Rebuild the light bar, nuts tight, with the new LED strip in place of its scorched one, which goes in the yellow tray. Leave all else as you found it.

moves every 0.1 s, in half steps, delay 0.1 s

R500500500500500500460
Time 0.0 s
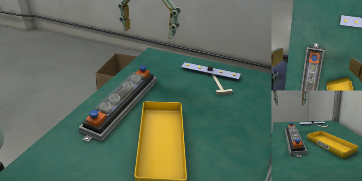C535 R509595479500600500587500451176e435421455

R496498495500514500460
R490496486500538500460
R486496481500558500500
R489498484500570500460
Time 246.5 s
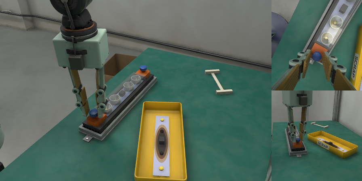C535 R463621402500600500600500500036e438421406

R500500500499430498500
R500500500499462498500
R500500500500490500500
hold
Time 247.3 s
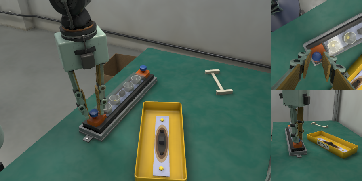C535 R463621402500600500592500539027e438421406

hold
R500500500500500500494
R500500500500510500500
R500500500500542500500
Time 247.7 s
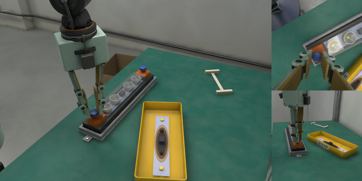C535 R463621402500600500593500537026e438421406

R500500500500570500500
R500500500500580500500
R500500500500580500500
R500500500500580500500
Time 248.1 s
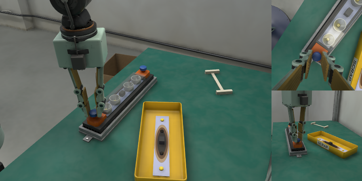C535 R463621402500600500598500480026e438421406

R500500500500580500500
R500500500500580500500
R500500500500580500500
R500500500500580500500
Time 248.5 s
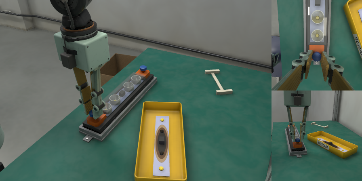C535 R463621402500600500569500428026e438421406

R500500500500582500500
R500500500500582500500
R500500500500580500500
R500500500500580500500
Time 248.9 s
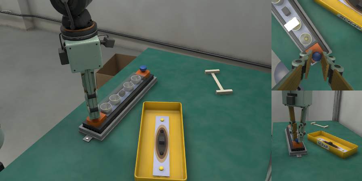C535 R463621402500600500521500402026e438421406

R500500500500580500500
R500500500500580500500
R500500500500580500500
R500500500500580500500
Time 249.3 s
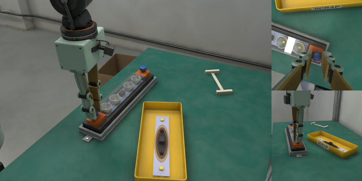C535 R463621402500600500454500411026e438421406

R500500500500580500500
R501500502500580500500
R501500502500582500500
R501500502500582500500
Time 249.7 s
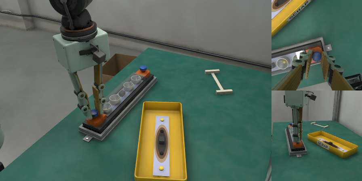C535 R463621402500600500411500454026e438421406

R500500500500580500500
R500500500500580500500
R500500500500580500500
R501500502500578500500
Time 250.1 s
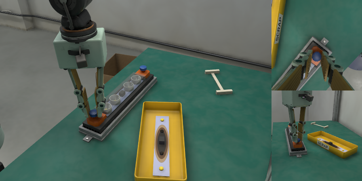C535 R463621402500600500400500507026e438421406

R501500502500578500500
R501500502500578500500
R500500500500578500500
R500500500500578500500
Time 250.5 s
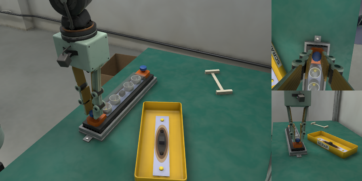C535 R463621402500600500422500562026e438421406

R500500500500578500500
R500500500500578500500
R500500500500576500500
R502500499500560500500
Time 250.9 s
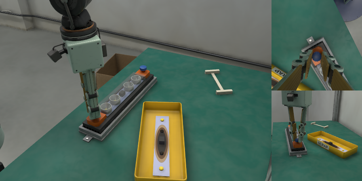C535 R463621402500600500477500597026e438421406

R502500499500528500500
hold
hold
hold
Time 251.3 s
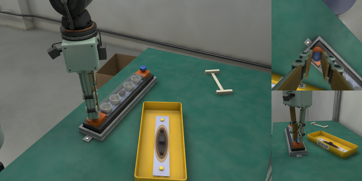C535 R463621402500600500490500599026e438421406

R500500500500500500510
R500500500500500500509
hold
hold
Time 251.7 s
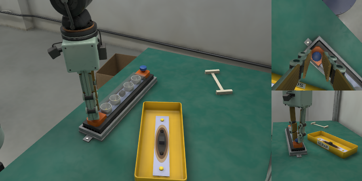C535 R463621402500600500489500599035e438421406

R500500500500482500500
R500500500500450500500
R500500500500430500500
R500500500500424500500
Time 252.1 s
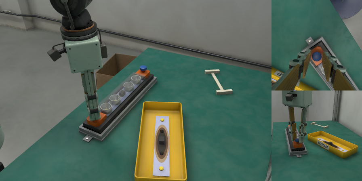C535 R463621402500600500459500591035e438421406

R500500500500422500500
R500500500500422500500
R500500500500422500500
R500500500500422500500
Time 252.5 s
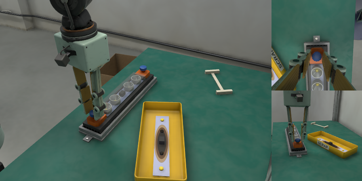C535 R463621402500600500415500552035e438421406

R500500500500422500500
R500500500500422500500
R500500500500420500500
R500500500500420500500
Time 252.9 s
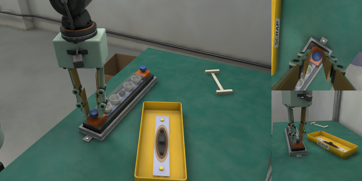C535 R463621402500600500400500494035e438421406

R500500500500420500500
R500500500500420500500
R500500500500420500500
R500500500500420500500
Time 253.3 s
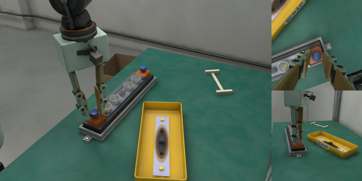C535 R463621402500600500417500444035e438421406

R500500500500418500500
R500500500500420500500
R500500500500420500500
R500500500500420500500
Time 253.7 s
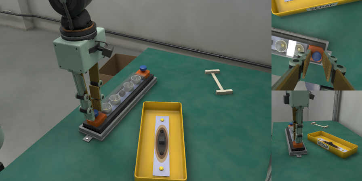C535 R463621402500600500473500404035e438421406

R500500500500420500500
R500500500500418500500
R500500500500418500500
R500500500500420500500
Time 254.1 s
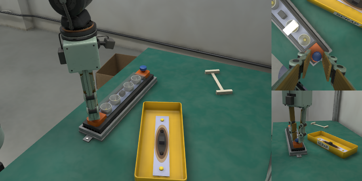C535 R463621402500600500534500406035e438421406

R500500500500420500500
R500500500500420500500
R500500500498420501500
R500500500498420501500
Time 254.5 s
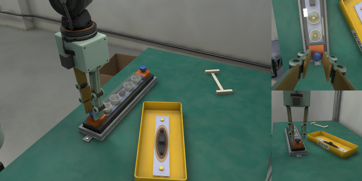C535 R463621402500600500582500443035e438421406

R500500500500420500500
R500500500500420500500
R500500500500420500500
R500500500500420500500
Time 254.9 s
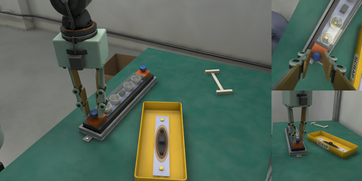C535 R463621402500600500600500501035e438421406

R500500500500422500500
R500500500500448500500
R500500500500480500500
hold
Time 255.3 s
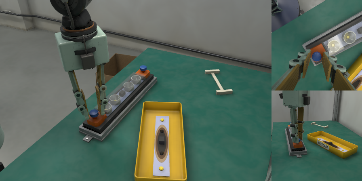C535 R463621402500600500592500539035e438421406

R500500500500502500486
R500500500
hold
hold
hold
